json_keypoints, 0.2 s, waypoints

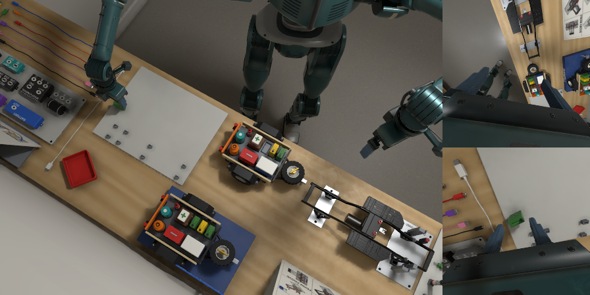R 338 -602 924, 0 0 -100, 46 89 0, 54. L 516 187 1269, 0 0 -100, 57 -82 0, 110. Base. Camera 880 -163 2172, -32 -4 -95, -13 99 0
{"right": {"points": [337.8, -601.9, 1044.4, 320.7, -635.1, 924.5, 354.4, -569.3, 924.3]}, "left": {"points": [515.6, 186.5, 1388.9, 552.9, 133.3, 1268.9, 479.3, 240.5, 1268.9]}, "base": [0.0, 0.0, 0.000]}

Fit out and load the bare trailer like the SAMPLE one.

{"right": {"points": [337.7, -601.8, 1031.4, 320.6, -635.1, 911.5, 354.4, -569.3, 911.3]}, "left": {"points": [515.4, 186.3, 1388.8, 552.7, 133.2, 1268.7, 479.1, 240.4, 1268.8]}}
